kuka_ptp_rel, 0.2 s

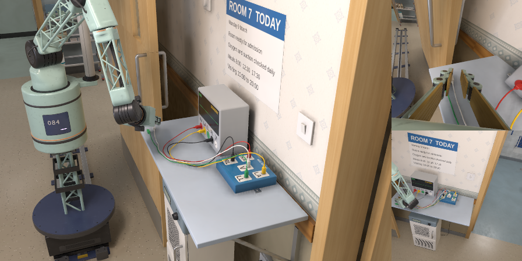R joints -23 53 109 48 70 12, 465 436 63, -72 45 -52, 50 86 5, 24. Torso joints 214. Camera 2124 82 883, -84 28 -46, 33 94 -2

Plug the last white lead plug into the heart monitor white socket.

PTP_REL {A1 -0.04, A2 0.29, A3 1.71, A4 0.98, A5 -0.83, A6 0.82}
